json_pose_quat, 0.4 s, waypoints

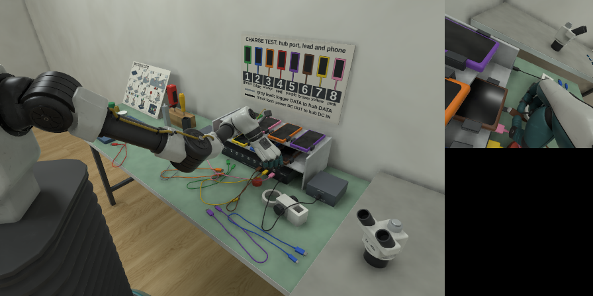R 269 -746 834, 11 -17 -98, -86 -51 0, 1, tips 19 34 107, 19 55 107, 7 46 62, -11 44 55, -22 42 51. Base. Camera -536 -470 1442, 85 -9 -52, -13 -99 -4
{"arm": {"position": [0.269, -0.746, 0.834], "rotation": [0.050, 0.865, -0.491, 0.089], "gripper": 0.001, "thumb": [0.019, 0.034, 0.107], "index": [0.019, 0.055, 0.107], "middle": [0.007, 0.046, 0.062], "ring": [-0.011, 0.044, 0.055], "little": [-0.022, 0.042, 0.051]}, "base": [0.000, 0.000, 0.000]}

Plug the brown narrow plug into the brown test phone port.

{"arm": {"position": [0.270, -0.713, 0.834], "rotation": [0.039, 0.885, -0.453, 0.096], "gripper": 0.000, "thumb": [0.020, 0.047, 0.099], "index": [0.020, 0.049, 0.104], "middle": [0.007, 0.045, 0.063]}, "base": [0.000, -0.001, 0.000]}
